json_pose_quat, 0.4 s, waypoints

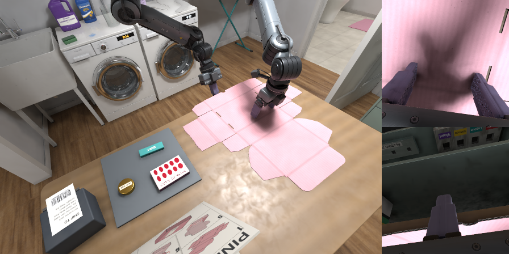R 103 -18 840, 50 1 -87, -3 100 0, 0. L 316 63 877, -18 -1 -98, -3 100 0, 84. Base. Camera 658 -411 1418, -60 26 -76, 49 87 -9
{"right": {"position": [0.103, -0.018, 0.840], "rotation": [0.260, -0.016, 0.966, 0.004], "gripper": 0.000}, "left": {"position": [0.316, 0.063, 0.877], "rotation": [0.089, 0.017, -0.996, 0.002], "gripper": 0.084}, "base": [0.000, 0.000, 0.000]}

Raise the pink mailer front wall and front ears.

{"right": {"position": [0.111, -0.019, 0.869], "rotation": [0.259, -0.016, 0.966, 0.004]}, "left": {"position": [0.315, 0.064, 0.868], "rotation": [0.088, 0.017, -0.996, 0.002]}}
